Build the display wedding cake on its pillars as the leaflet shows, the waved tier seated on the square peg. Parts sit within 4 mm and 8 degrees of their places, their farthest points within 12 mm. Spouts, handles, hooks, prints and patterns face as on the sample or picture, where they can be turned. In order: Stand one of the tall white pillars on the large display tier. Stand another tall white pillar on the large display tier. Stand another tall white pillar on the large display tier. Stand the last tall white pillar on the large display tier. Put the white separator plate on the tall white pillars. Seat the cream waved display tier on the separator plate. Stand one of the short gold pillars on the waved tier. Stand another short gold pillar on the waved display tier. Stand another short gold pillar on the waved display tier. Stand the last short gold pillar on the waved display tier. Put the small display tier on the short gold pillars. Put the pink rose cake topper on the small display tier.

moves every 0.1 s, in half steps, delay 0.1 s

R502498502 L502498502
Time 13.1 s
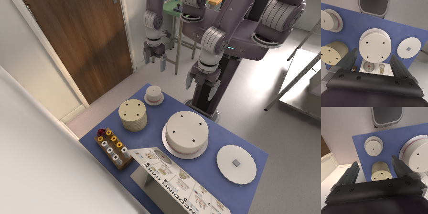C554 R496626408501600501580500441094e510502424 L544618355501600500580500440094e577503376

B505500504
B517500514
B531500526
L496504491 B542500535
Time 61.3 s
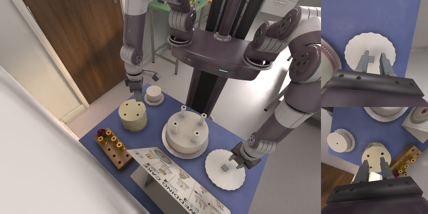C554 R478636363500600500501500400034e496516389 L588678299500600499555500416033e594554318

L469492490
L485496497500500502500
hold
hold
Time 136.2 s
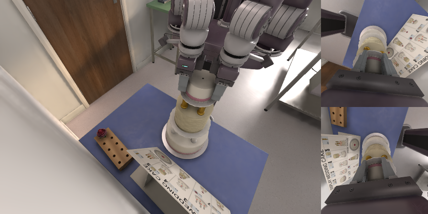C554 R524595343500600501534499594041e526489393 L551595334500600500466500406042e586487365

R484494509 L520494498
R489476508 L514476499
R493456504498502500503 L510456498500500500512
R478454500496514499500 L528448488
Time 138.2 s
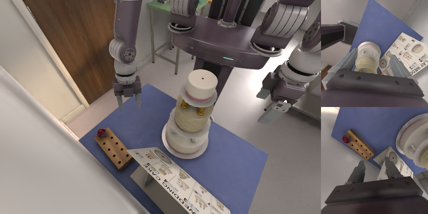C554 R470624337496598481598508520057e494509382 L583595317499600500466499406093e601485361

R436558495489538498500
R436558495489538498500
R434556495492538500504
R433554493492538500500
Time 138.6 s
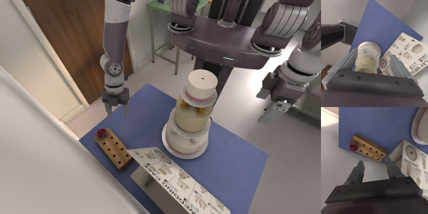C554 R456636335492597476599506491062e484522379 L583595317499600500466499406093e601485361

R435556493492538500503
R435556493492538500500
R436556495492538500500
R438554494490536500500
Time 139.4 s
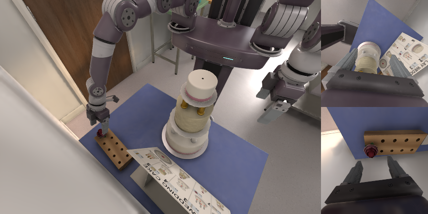C554 R430659333481595474582500443072e471550378 L583595317499600500466499406093e601485361

R498502500498502502500
R502498502
hold
R502500502
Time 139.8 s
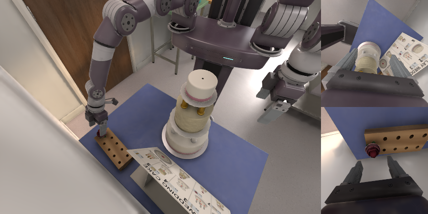C554 R427662332479594473579500439072e470553378 L583595317499600500466500406093e601485361

R502516502
R503534504
R501548504
R500554502
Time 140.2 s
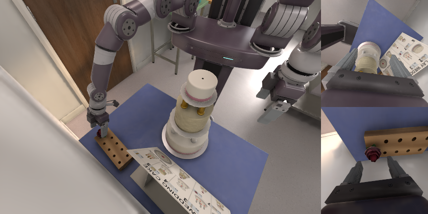C554 R427667333479594474579500439072e470557378 L583595317499600500466500406093e601485361

R500548502
R502534502
R502516502
hold
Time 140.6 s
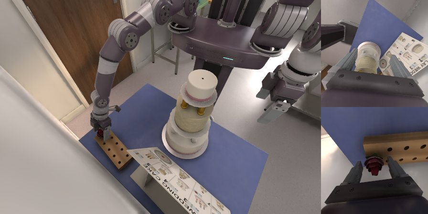C554 R427676333479594474579500439072e470567379 L583595317499600500466500406093e601485361

hold
R502498502500500500477
hold
hold
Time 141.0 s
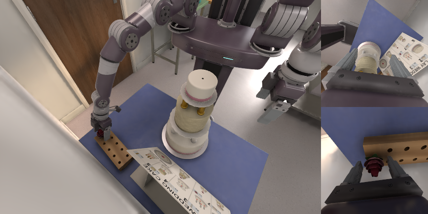C554 R427677333479594473579500439058e470568379 L583595317499600500466500406093e601485361

hold
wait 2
R500476502
R502450502
R508422500
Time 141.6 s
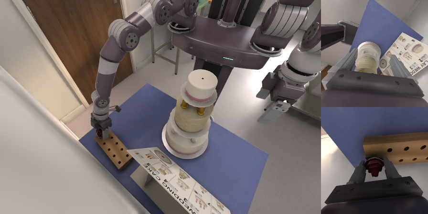C554 R427675333479594474579500439052e470566379 L583595317499600500466500406093e601485361

R521406502
R542404504
R562410504
R574416503
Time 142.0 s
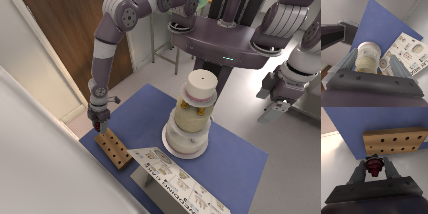C554 R431657333479594473579500439052e472546378 L583595317499600500466500406093e601485361

R580420502500500498500
R580424504
R580424504
R582424502
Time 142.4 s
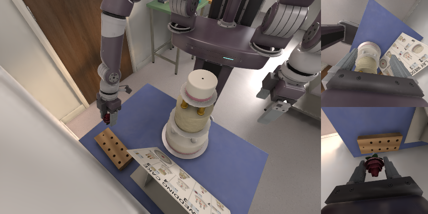C554 R447640333479594473579500438052e482526377 L583595317499600500466500406093e601485361

R582424502502500498500
R584422501
R584424501
R584424503
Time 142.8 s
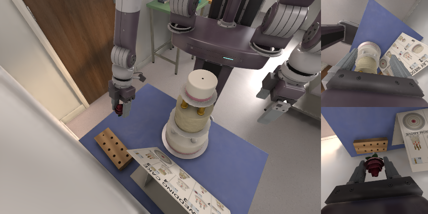C554 R464624334480594473579499439052e495510381 L583595317499600500466500406093e601485361

R585426505
R582428504
R580428504
R580424504
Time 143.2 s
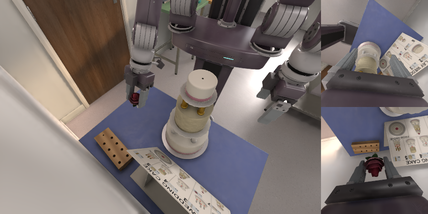C554 R481607334479594473579500438052e510498389 L583595317499600500466500406093e601485360

R580424504
R582424504
R580426504
R580424504
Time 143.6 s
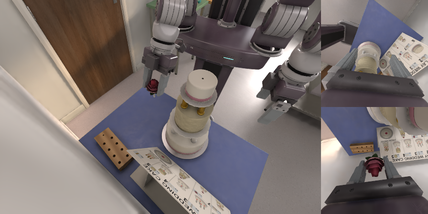C554 R498591335479594473579500438052e521488399 L583595317499600500466500406093e601485360

R580426504
R580428504
R583432506
R591442504
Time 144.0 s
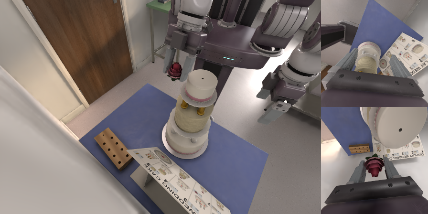C554 R513577335478594473579500438052e528483409 L583595317499600500466500406093e601486360

R593456504
R574472503
R550486504
R525494503
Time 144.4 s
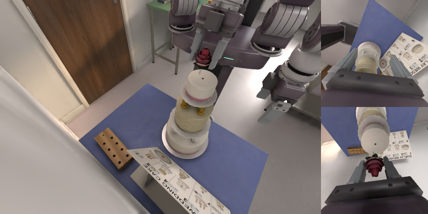C554 R533566335478594473579501438052e532482412 L583595317499600500466500406093e601486360

hold
R500498502
hold
hold
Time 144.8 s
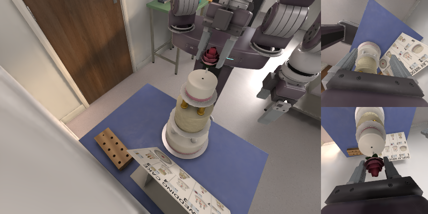C554 R537565335479594473579500438052e533482412 L583595317499600500466500406093e601485360

hold
hold
R499498504
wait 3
R497514507
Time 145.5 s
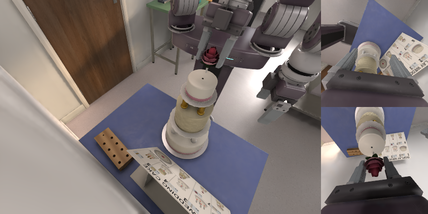C554 R537565336479594473579500438052e533482412 L583595317499600500466500406093e601486360

R496526509
R497526507
R499520504
R499520504
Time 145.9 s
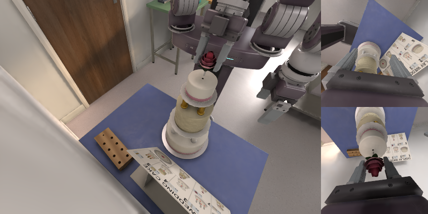C554 R536570336479594473579500438052e533482411 L583595317499600500466500406093e601485360

R498520502
R500524502
R500528502
R501524504
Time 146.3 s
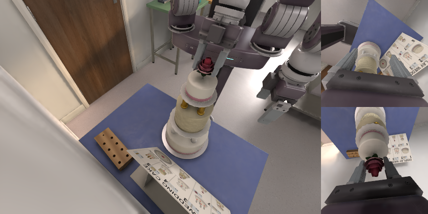C554 R536575336479594473579500438052e534483409 L583595317499600500466500406093e601485360

R499516504
hold
R500500502
hold
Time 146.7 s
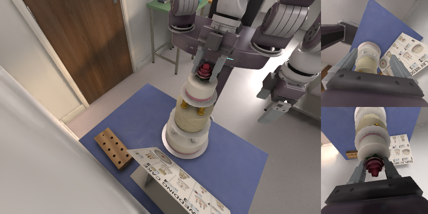C554 R536579337479594473579500438052e534484407 L583595317499600500466500406093e601485360

hold
R498500502500500498516
hold
R500498502500500500500
R501498504
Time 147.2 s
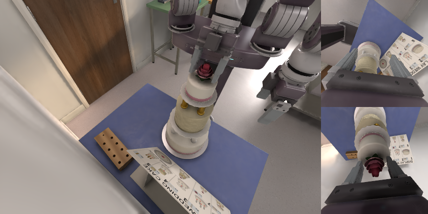C554 R536579336480594473579500438068e534484407 L583595317499600500466500406093e601486360

R501496504
R500478502
R498458502500500500503
R489436508
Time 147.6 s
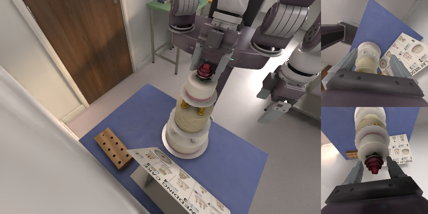C554 R536577336479594473579500438068e534484408 L583595317499600500466500406093e601486360

R477426515500500500510
R451444528
R424472540500500500510
R414494546
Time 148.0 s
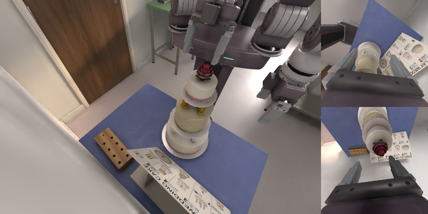C554 R528563341480594473579499439091e531481417 L583595317499600500466500406093e601486360

R419502543500500502504
R438502535
R460502524
R482502512e499494506
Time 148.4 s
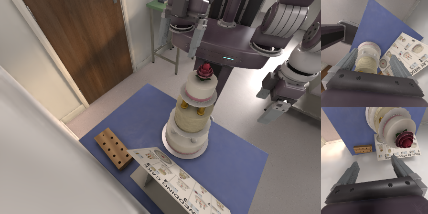C554 R513564349480594473579499439094e528479426 L583595317499600500466500406093e601486360

R495500503e500494500
Re500498500
hold
hold
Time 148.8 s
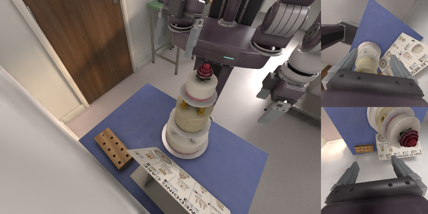C554 R512564349480594473579500439094e527479427 L583595317499600500466500406093e600485360

hold
hold
hold
hold
